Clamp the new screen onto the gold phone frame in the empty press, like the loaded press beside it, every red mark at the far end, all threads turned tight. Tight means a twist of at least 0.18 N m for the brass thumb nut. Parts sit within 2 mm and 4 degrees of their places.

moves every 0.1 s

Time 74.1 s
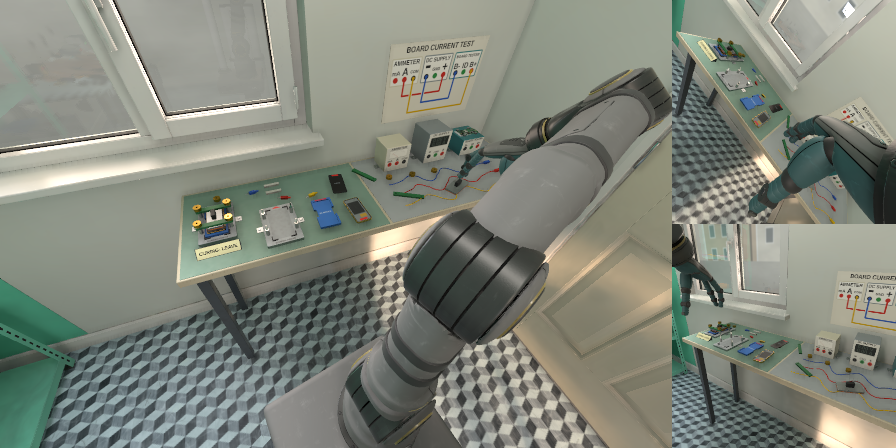C546 R566581350500600500452500588080t513490603i518589604m503590605e522548280 E470546

R500500501
R499502501
R499509501e500509500
R499518501e500518500
R500527501e500526500
R500533501e499528500
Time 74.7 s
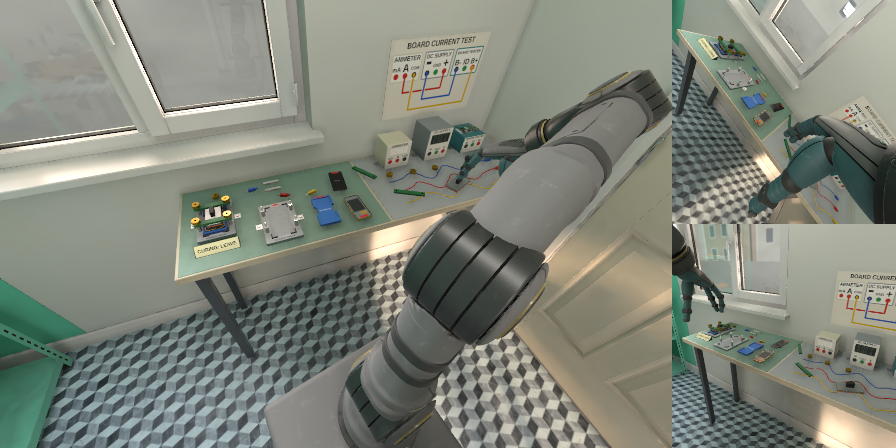C546 R566581350500600500452500588080t513490603i518589604m503590605e522548280 E470546

R500532501e499528500
R499530501e499528500
R499527500e500528500
R499524500e501528500
R500517500e501524500
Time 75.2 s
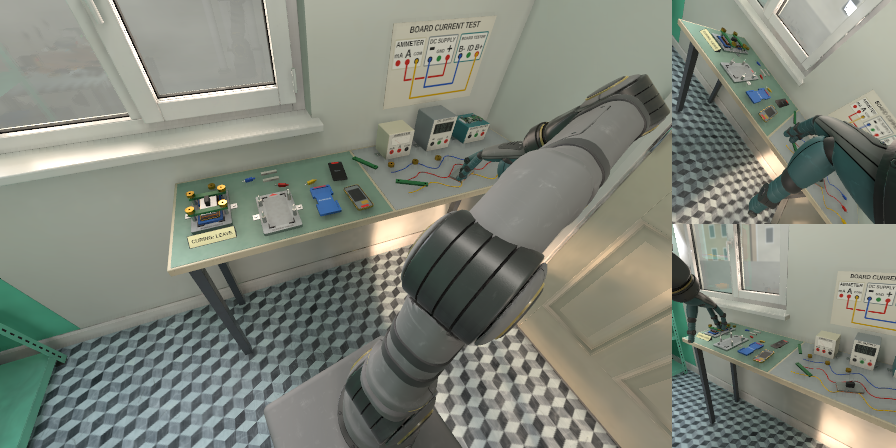C546 R565582350500600500452500588080t513490603i518589604m503590605e521548280 E470546

hold
R500503501
hold
hold
B501499499
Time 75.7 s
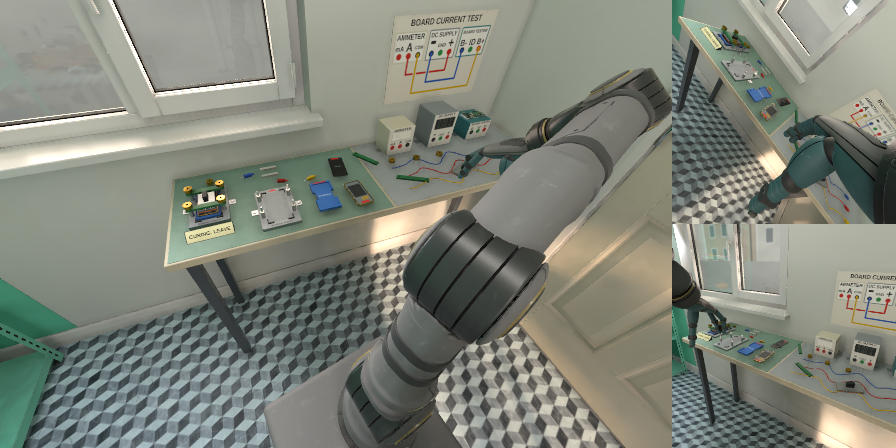C546 R566581350500600500452500588080t513490603i518589604m503590605e522548280 E470546

B506494497
B514486494
B523477491
B530469488
B536462485
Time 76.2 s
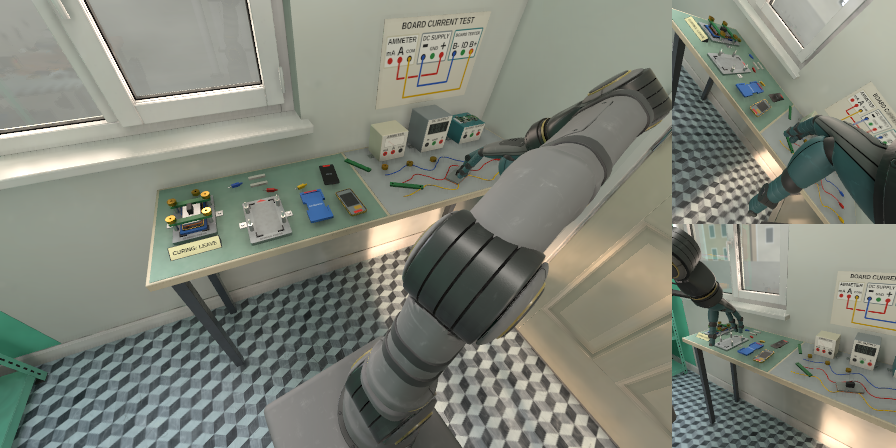C546 R566581351500600500452500588080t513490603i518589604m503590605e521548278 E470546

B541457483
B545453482
B548451481
B549449480
B548450479
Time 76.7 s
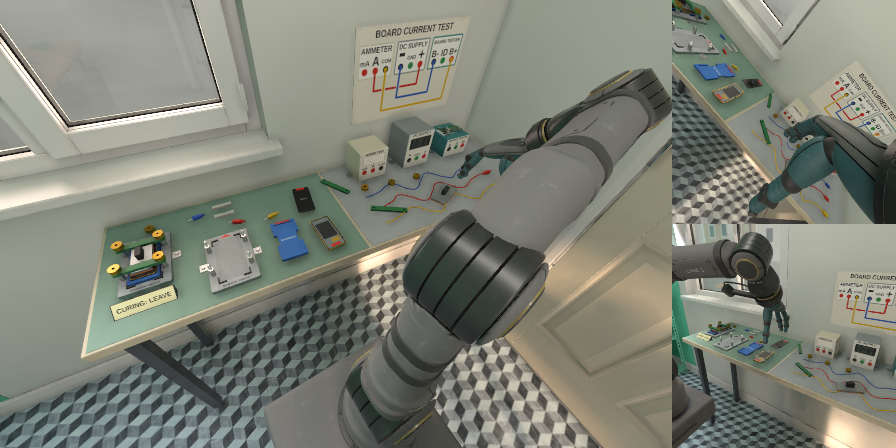C546 R566581350500600500452500588080t513490603i518589604m503590605e521548277 E470546

B546451480
B544454481
B540459484
B534465486
B527472489
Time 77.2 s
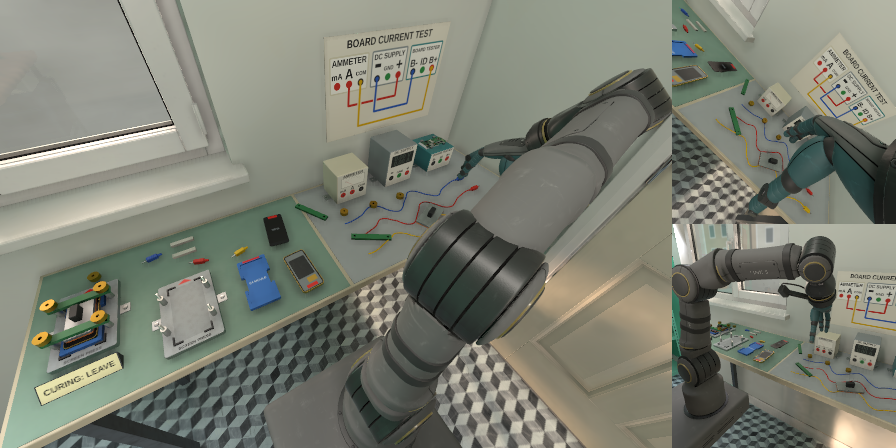C546 R566581350500600500452500588080t513490603i518589604m503590605e521548278 E470546

B520479491
B513487495
R499499499
hold
hold
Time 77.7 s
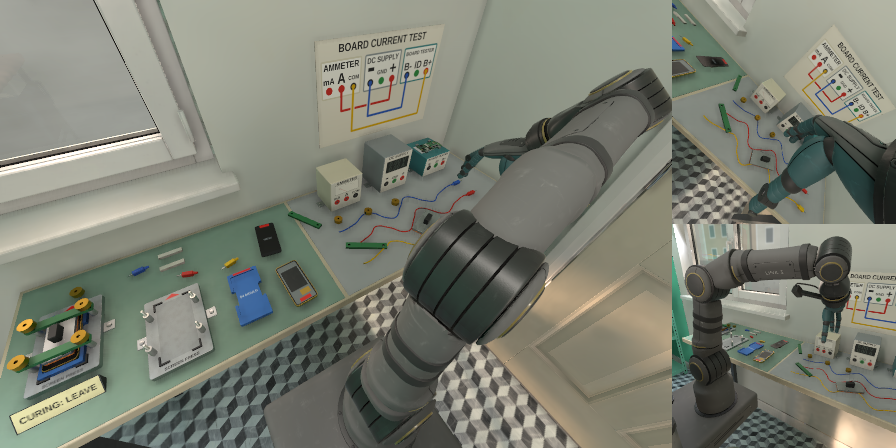C546 R566581350500600500452500588080t513490603i518589604m503590605e522548280 E470546

hold
hold
E504500
E522500
E552500
E587499
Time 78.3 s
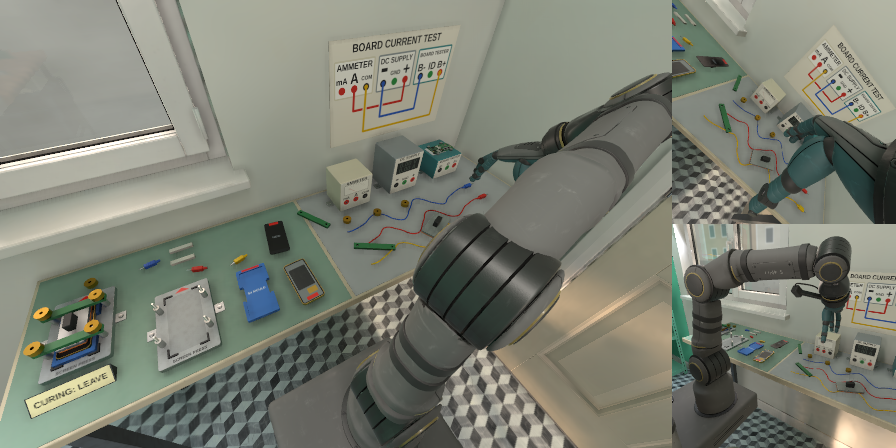C546 R574581345500600500458500591080t513490603i518589604m503590605e525548278 E474546

E617499
E637499
E642499
E632499
E607499
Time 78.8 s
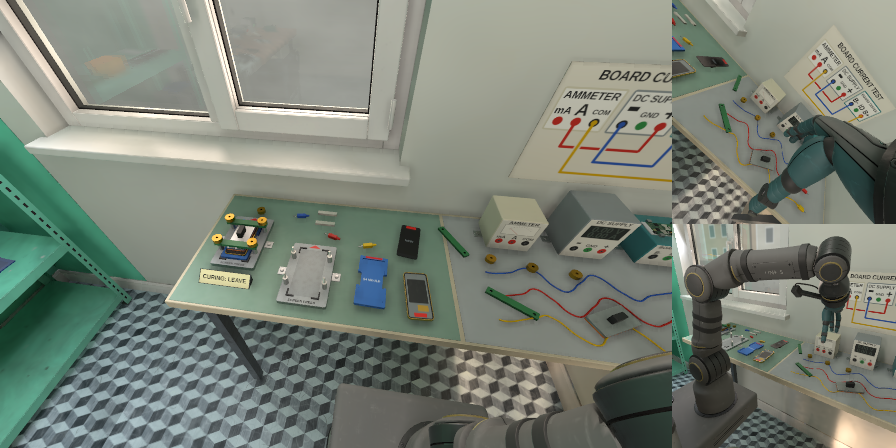C546 R629581271500600500522500597080t513490603i518589604m503590605e549548248 E512545

E571500
hold
hold
hold
hold
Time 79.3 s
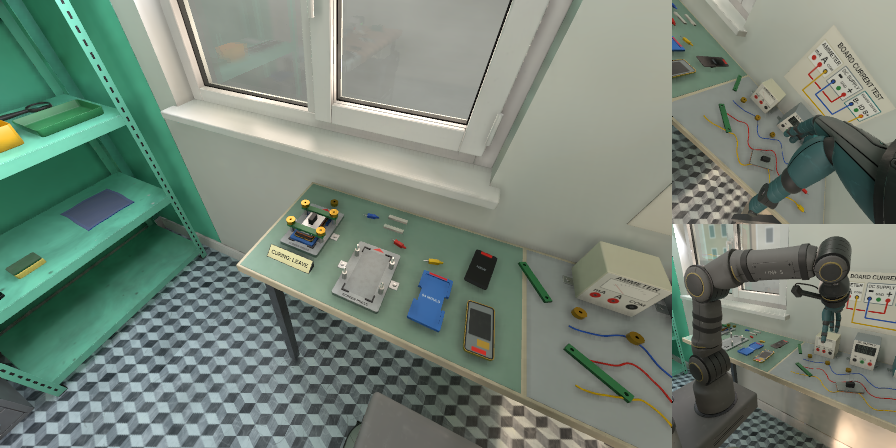C546 R635581237500600500546500589080t513490603i518589604m503590605e552548234 E526545

hold
hold
R491506511500490500500t500501500i500499500m500499500
R480512522500480500500t500506501i500494501m500493500
R468520535500469500500t500509501i500493501m500494500
R460525543500463500500t500510502i500491501m500495500
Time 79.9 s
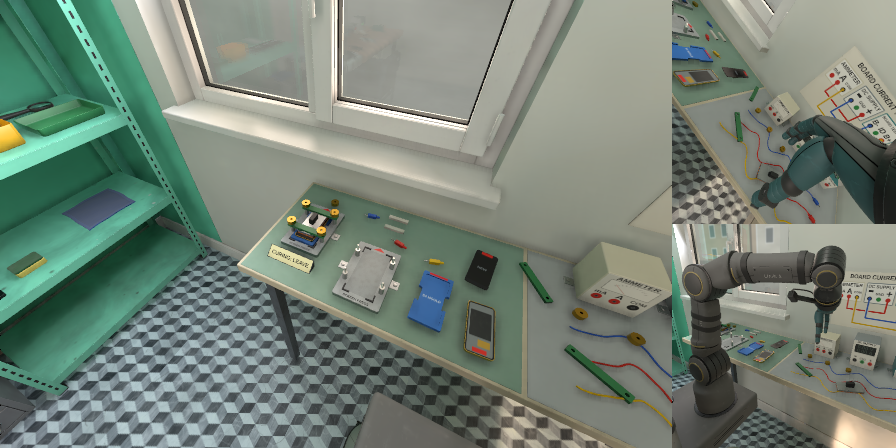C546 R629585244500600500524500597074t513496604i518583605m503584605e550548235 E526545

R456528548500460500500t500503500i500498500
R454529550500460501500t500502500i500497500m500495500
R454529550500461501500t500510501i500494501m500496500
R454529550500464501500t500501500i500498500m500498500
R454529550500466500500t500504500i500498500m500499500
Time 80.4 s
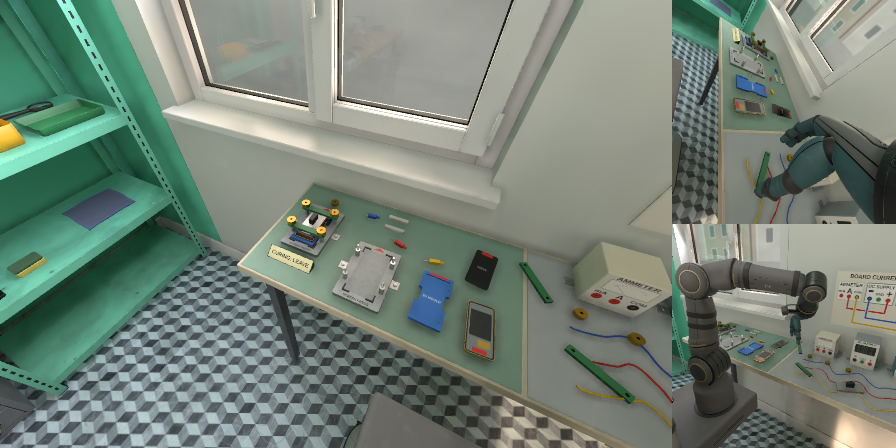C546 R610597264500600500469500595062t513503605i518577606m503580605e544548239 E526545

R453529550500468500500t500512500i500493500m500495500
R453529549500471500500t500501500i500499500m500498500
R454529549500473501500t500495499i500503499m500499500
R454529549500476501500i500506499m500502500
R454529550500477501500
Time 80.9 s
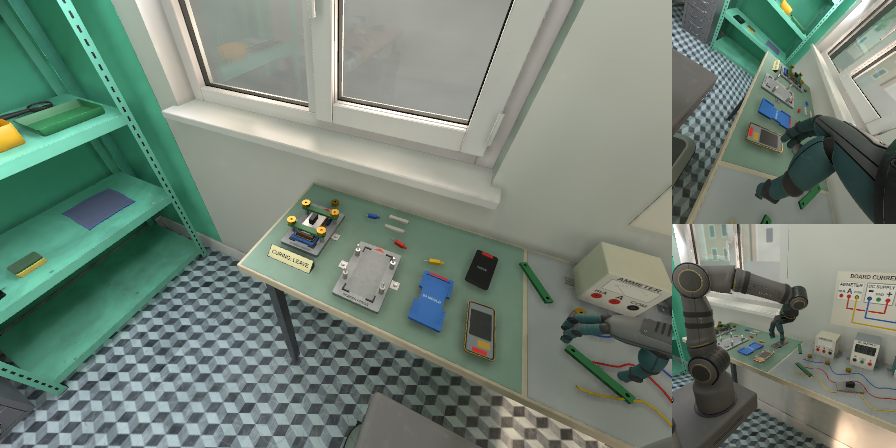C546 R591609285500600499434500575063t513502605i518578605m504578605e539548240 E526545

R454529550500480500500t500497500
R454529549501482500500
R454529549501484500500
R454529549501486501500
R454529550500488501500
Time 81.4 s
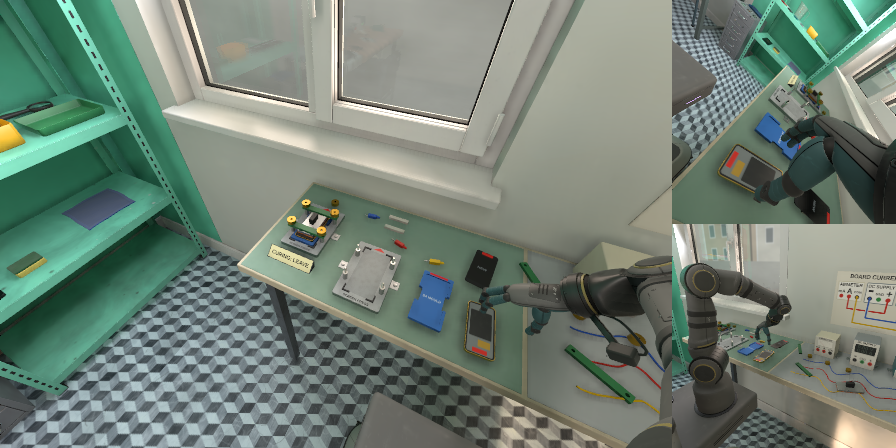C546 R572622306500600499418500557066t513500605i518579605m504579605e543548242 E526545

R454529550500491500500
R455528549501493500500e535505515
R457527547501495500500
R464522540
R473516531
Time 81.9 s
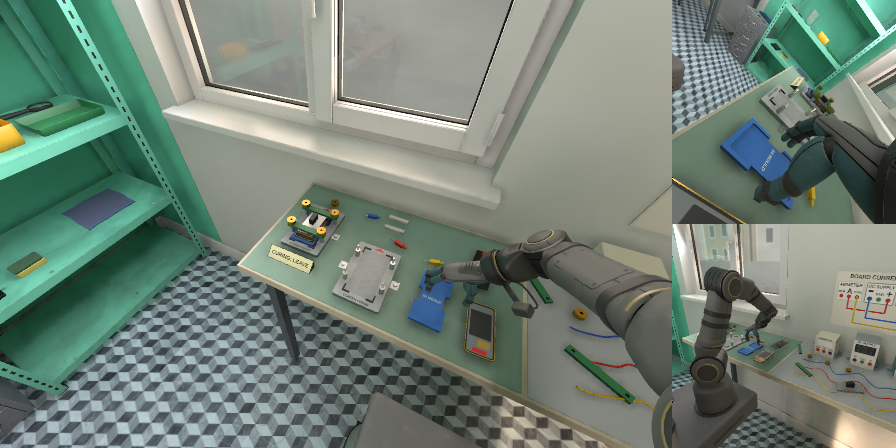C546 R554633325500600499413501549066t513500605i518579605m504579605e557550248 E526545

R484510519
hold
hold
hold
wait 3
R502499500
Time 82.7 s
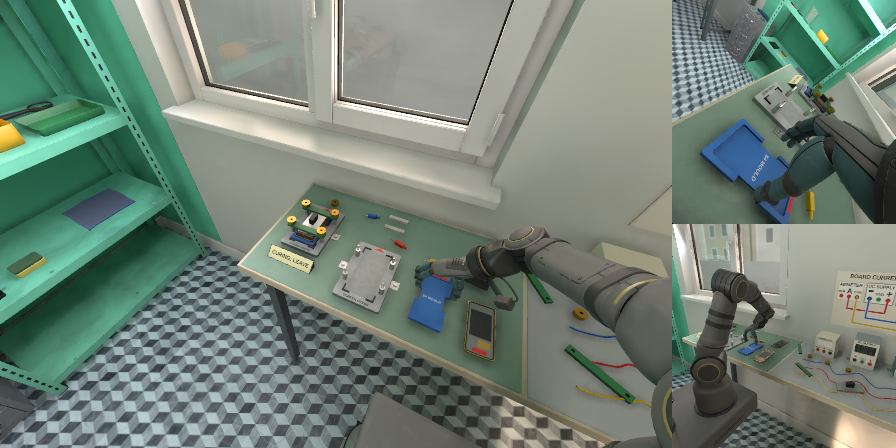C546 R551635328500600500413500549066t513500605i518579605m504579605e560552251 E526545

hold
hold
hold
hold
R500511500
R499522499
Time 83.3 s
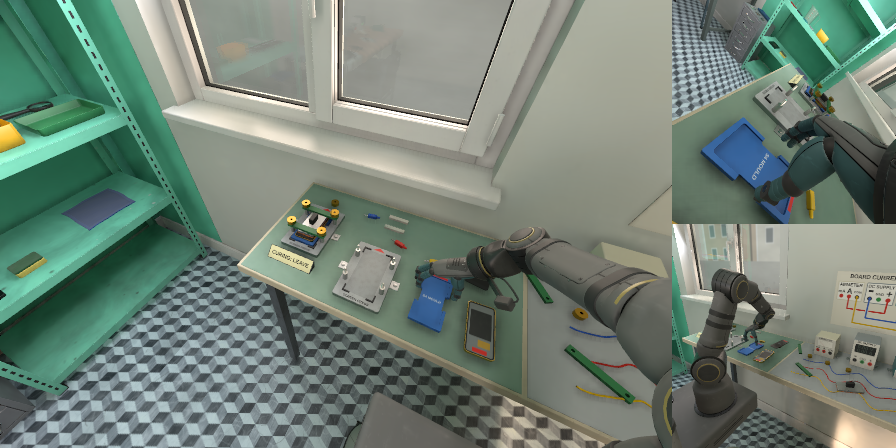C546 R552636328500600500413500549066t513500605i518579605m504579605e561552251 E526545

R499528499
R500526499
R500517500
hold
hold
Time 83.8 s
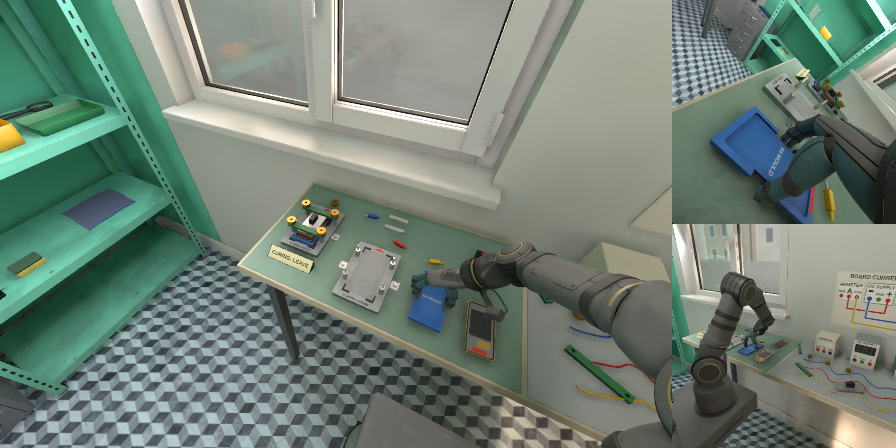C546 R551644328500600500413500549066t513500605i518579605m504579605e566554253 E526545

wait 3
Rt500502500i500496500m500497500
Rt500504500i500494500m500495500
Ri500494500m500495500
Rt500504500i500494500m500495500
Rt500504500i500494500m500495500
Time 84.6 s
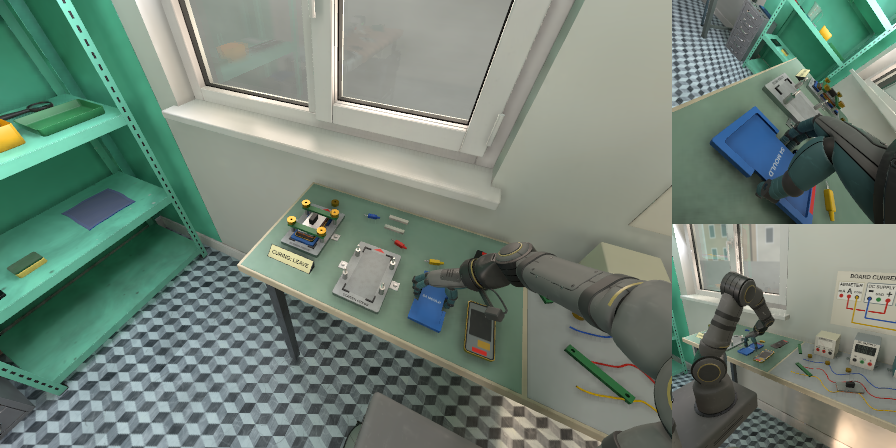C546 R551644328500600500413500549055t513504605i518571605m504573605e566554254 E526545

Rt500504500i500494500m500495500
Rt500504500i500494500m500495500
Rt500499500i500500501m500495500
Rt500502500i500499500m500499500
Rt500507500i500496500
R501498500t500510500i500494499m500499499
R501491500
